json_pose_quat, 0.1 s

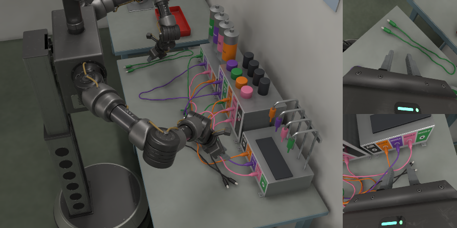R 551 -412 157, 58 0 -81, 0 -100 0, 34. L 397 332 122, -30 49 -82, 85 53 1, 34. Base. Camera 105 -1381 1420, 16 69 -70, 97 -23 -1
{"right": {"position": [0.551, -0.412, 0.157], "rotation": [0.001, -0.952, 0.003, -0.307], "gripper": 0.034}, "left": {"position": [0.397, 0.332, 0.122], "rotation": [0.260, -0.460, -0.836, -0.149], "gripper": 0.034}, "base": [0.000, 0.000, 0.000]}

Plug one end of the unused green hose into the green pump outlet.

{"left": {"position": [0.379, 0.349, 0.117], "rotation": [0.278, -0.336, -0.894, -0.106]}}
